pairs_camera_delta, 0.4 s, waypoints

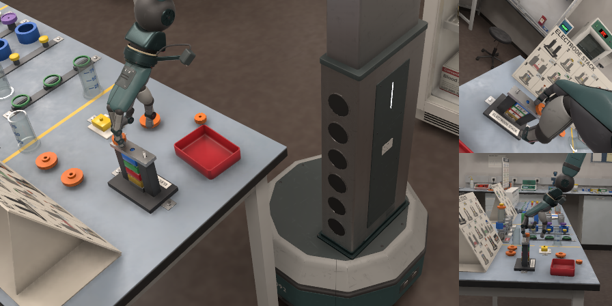R -183 -43 1287, 11 72 68, -69 55 -47, 35, tips 15 14 124, 15 85 125, 6 44 74. Base. Camera 1826, -10 -72 -69

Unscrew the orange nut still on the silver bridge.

position x=-2 y=-13 z=+12 rotation rx=+0.5 ry=+0.1 rz=+0.6 grip=-3 thumb thumb_x=+0 thumb_y=+0 thumb_z=+0 index index_x=+0 index_y=-6 index_z=+0 middle middle_x=+0 middle_y=+0 middle_z=-1 | base forward=+0 left=+0 turn_left=+0.0
